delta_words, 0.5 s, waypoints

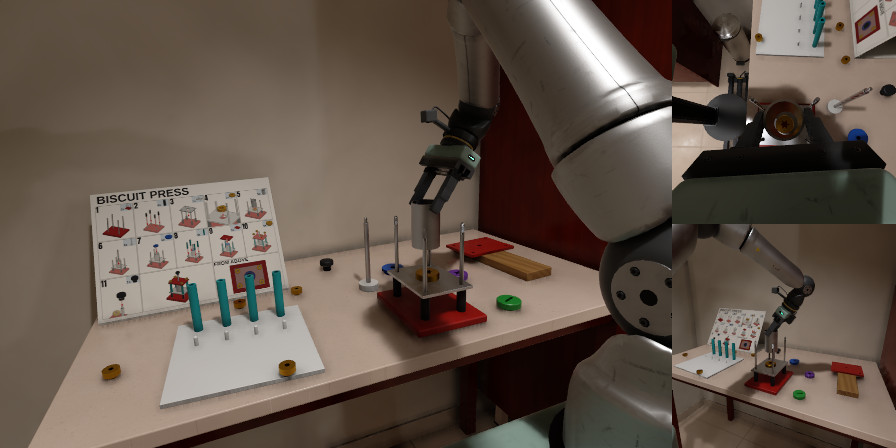R 167 159 753, -53 82 -23, -41 -1 91, 56. Base. Camera 387, -1 24 97, 100 6 0

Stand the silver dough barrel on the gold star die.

R right 3 down 48 near 4 ccw 4 close 10 B500500500
